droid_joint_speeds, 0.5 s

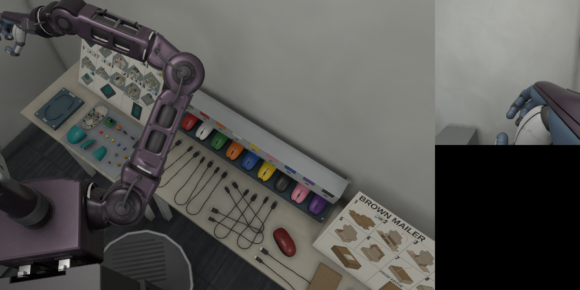R joints 123 37 -90 99 135 -38 36, 432 73 665, -31 69 -65, 79 57 23, 12, tips 14 21 91, 15 55 92, 5 37 62, -8 34 56, -18 33 50. Torso joints 799. Base. Camera -182 -317 1293, 43 -8 -90, -15 -99 2

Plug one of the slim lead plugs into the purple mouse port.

[-1.15, 0.32, 1.20, 0.39, 0.20, 0.40, -1.00, 0.90, -0.001, -0.001, -0.001, 0.000, -0.005, -0.001, 0.000, -0.001, 0.001, 0.000, 0.000, -0.002, 0.000, 0.000, 0.000, -0.003, 0.000, 0.000, 0.000]
